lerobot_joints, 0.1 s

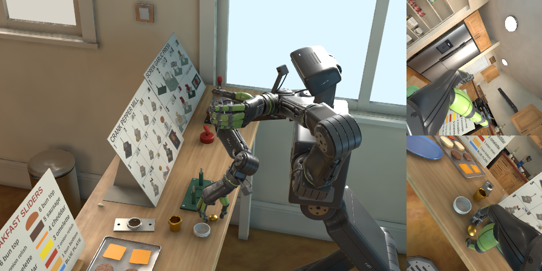R joints 81 -2 -96 114 43 -93 98, 336 131 18, 0 0 -100, 95 31 0, 39, tips 15 20 125, 24 74 126, 7 74 125, -10 40 66, -21 39 59. L joints 9 147 53 140 -108 109 16, 321 254 536, 98 12 17, 13 -99 -9, 96, tips 15 12 123, 21 -106 124, 4 -106 125, -13 -107 122, -28 -104 102. Torso joints 397. Base. Camera 156 1522 1291, 13 -82 -56, -99 -16 1
{"right_j1.pos": 81.5, "right_j2.pos": -1.9, "right_j3.pos": -96.1, "right_j4.pos": 113.8, "right_j5.pos": 43.1, "right_j6.pos": -93.3, "right_j7.pos": 97.7, "right_grip.pos": 41, "right_thumb_x.pos": 14.8, "right_thumb_y.pos": 20.2, "right_thumb_z.pos": 124.7, "right_index_x.pos": 24.1, "right_index_y.pos": 74.0, "right_index_z.pos": 125.9, "right_middle_x.pos": 6.5, "right_middle_y.pos": 74.4, "right_middle_z.pos": 125.3, "right_ring_x.pos": -9.7, "right_ring_y.pos": 40.2, "right_ring_z.pos": 66.0, "right_little_x.pos": -21.0, "right_little_y.pos": 38.7, "right_little_z.pos": 59.4, "left_j1.pos": 8.7, "left_j2.pos": 146.8, "left_j3.pos": 52.7, "left_j4.pos": 139.9, "left_j5.pos": -108.5, "left_j6.pos": 109.2, "left_j7.pos": 16.2, "left_grip.pos": 100, "left_thumb_x.pos": 15.0, "left_thumb_y.pos": 12.0, "left_thumb_z.pos": 123.1, "left_index_x.pos": 21.1, "left_index_y.pos": -105.7, "left_index_z.pos": 124.2, "left_middle_x.pos": 4.0, "left_middle_y.pos": -106.2, "left_middle_z.pos": 125.3, "left_ring_x.pos": -12.6, "left_ring_y.pos": -106.9, "left_ring_z.pos": 121.5, "left_little_x.pos": -28.1, "left_little_y.pos": -104.4, "left_little_z.pos": 102.2, "t1.pos": 396.8, "forward.pos": 0.0, "left.pos": 0.0, "turn_left.pos": 0.0}

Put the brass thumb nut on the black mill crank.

{"right_j1.pos": 81.5, "right_j2.pos": -2.0, "right_j3.pos": -96.1, "right_j4.pos": 113.8, "right_j5.pos": 43.1, "right_j6.pos": -93.3, "right_j7.pos": 97.7, "right_grip.pos": 28, "right_thumb_x.pos": 14.8, "right_thumb_y.pos": 27.1, "right_thumb_z.pos": 124.7, "right_index_x.pos": 24.0, "right_index_y.pos": 67.0, "right_index_z.pos": 125.9, "right_middle_x.pos": 6.5, "right_middle_y.pos": 70.2, "right_middle_z.pos": 125.3, "right_ring_x.pos": -9.8, "right_ring_y.pos": 40.2, "right_ring_z.pos": 65.3, "right_little_x.pos": -21.6, "right_little_y.pos": 38.7, "right_little_z.pos": 59.4, "left_j1.pos": 8.7, "left_j2.pos": 146.8, "left_j3.pos": 52.7, "left_j4.pos": 139.9, "left_j5.pos": -108.5, "left_j6.pos": 109.2, "left_j7.pos": 16.2, "left_grip.pos": 100, "left_thumb_x.pos": 15.0, "left_thumb_y.pos": 11.9, "left_thumb_z.pos": 123.1, "left_index_x.pos": 21.1, "left_index_y.pos": -105.6, "left_index_z.pos": 124.2, "left_middle_x.pos": 4.0, "left_middle_y.pos": -106.2, "left_middle_z.pos": 125.3, "left_ring_x.pos": -12.6, "left_ring_y.pos": -106.9, "left_ring_z.pos": 121.5, "left_little_x.pos": -28.1, "left_little_y.pos": -104.4, "left_little_z.pos": 102.2, "t1.pos": 396.8, "forward.pos": -0.1, "left.pos": -0.1, "turn_left.pos": 0.0}
